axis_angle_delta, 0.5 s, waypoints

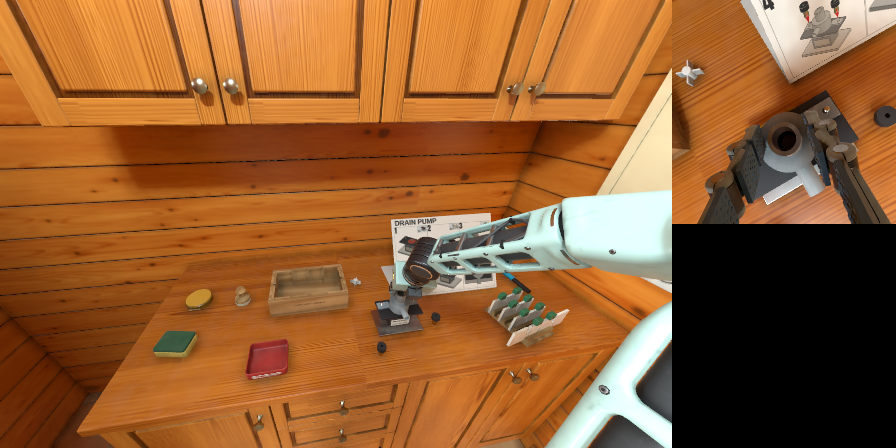R 533 -36 143, 52 -4 -85, -7 -100 0, 40. Base. Camera 11 140 662, 88 5 -48, 6 -100 0

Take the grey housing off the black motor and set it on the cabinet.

position: -0.1 0.0 -1.3; rotation: 0.60 0.63 -0.49 0.8; gripper: 4.1
base: 0.0 0.0 0.0
